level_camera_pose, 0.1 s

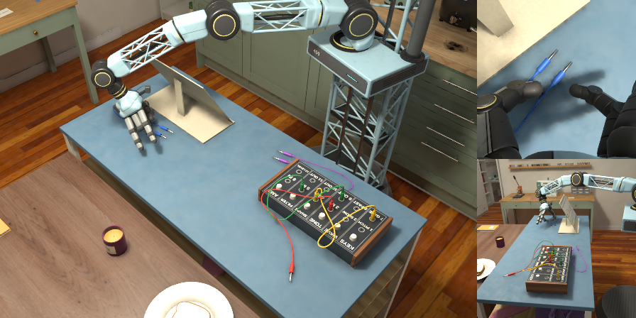R -341 1278 1480, 52 85 -2, 6 -6 -100, 41, tips 0 -34 158, 30 125 157, 0 30 160, -30 124 157. Base. Camera 1325, 0 70 71, 100 0 0
R415820620552585498506494400041t500500500i500500500m500500500r500500500 B500500500

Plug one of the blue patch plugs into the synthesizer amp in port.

R418825619552585499507494400032t500505500m500495500
